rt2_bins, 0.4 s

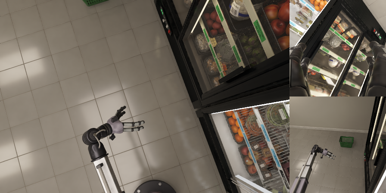R 509 -657 1077, -48 -66 -58, 85 -19 -49, 126, tips 18 -74 147, 18 74 147, -18 74 147, -18 -74 147. Camera 434 -648 2219, 6 -12 -99, -90 -44 0

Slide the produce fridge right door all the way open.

0 71 81 152 88 121 99 0 128 128 128 128 128 128 128 128 128 128 128 128
